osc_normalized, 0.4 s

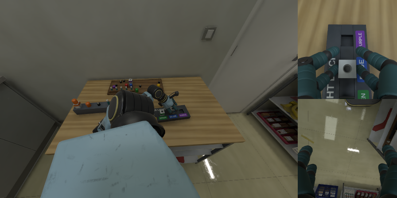R 411 -182 273, 0 0 -100, 0 100 0, 112, tips 19 -66 131, 19 66 131, -19 66 131, -19 -66 131. L 353 428 80, 64 -8 -77, -13 -99 0, 26, tips 19 21 131, 19 -21 131, -19 -22 131, -19 22 131. Base. Head 74 47. Camera 74 77 618, 18 65 -73, 96 -27 0

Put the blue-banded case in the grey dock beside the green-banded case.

[0.000, 0.000, 0.000, 0.000, 0.000, 0.000, -1.00, 0.000, 0.000, 0.000, 0.000, 0.000, 0.000, 0.000, 0.000, 0.000, 0.000, 0.000, 0.000, -0.002, -0.001, -0.057, 0.000, 0.000, 0.000, 0.53, 0.000, 0.000, 0.000, 0.000, 0.000, 0.000, 0.000, 0.007, 0.000, 0.000, -0.011, -0.003, 0.000, 0.000, 0.000, 0.000, 0.000]
